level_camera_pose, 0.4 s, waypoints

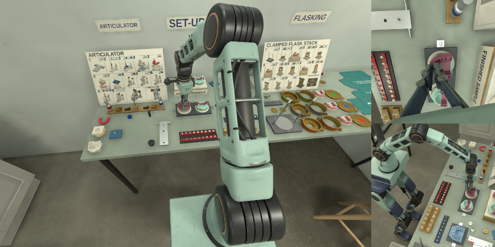R -8 608 603, 0 100 1, -33 -1 94, 6. Base. Camera 674, 0 79 61, 100 0 0
R498652401500600501467499594006 B500500500

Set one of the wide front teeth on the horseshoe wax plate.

R498652401500600501468499595010
